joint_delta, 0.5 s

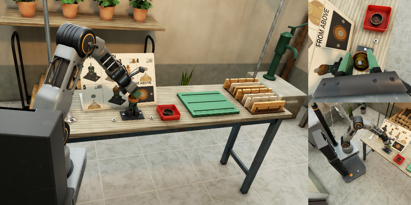R joints 25 27 108 -66 20 -93, 530 -282 142, 39 -52 -76, -80 -60 0, 38. Torso joints 467. Base. Camera -586 -261 778, 85 -10 -52, -4 -99 12

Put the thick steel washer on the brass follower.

R498471498573516423503
